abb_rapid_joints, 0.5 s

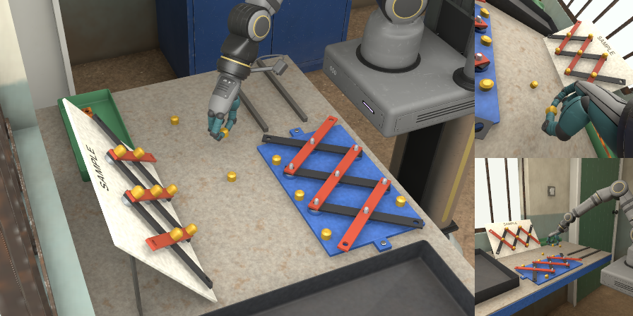R joints 18 30 36 102 -7 18 -20, 542 155 47, 1 0 -100, 82 57 0, 5, tips 15 26 90, 16 50 92, 5 37 55. Torso joints 477. Base. Camera 907 1035 830, -31 -68 -66, -92 40 2
MoveAbsJ [18.0,30.3,36.2,102.4,-7.0,17.8,-19.9], vmax, fine, tool0;
g_MoveTo 5.1;
Set_thumb [14.6,25.9,90.0];
Set_index [16.1,50.1,91.6];
Set_middle [5.2,37.0,55.2];
Set_torso [477.0];
Set_base [0.0,0.0,0.0];

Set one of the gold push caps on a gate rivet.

MoveAbsJ [3.9,8.3,33.8,128.1,-4.4,8.1,-2.5], vmax, fine, tool0;
g_MoveTo 0.0;
Set_thumb [15.2,35.6,85.7];
Set_index [17.6,39.2,85.5];
Set_middle [5.2,38.0,52.5];
Set_base [0.0,0.1,0.0];
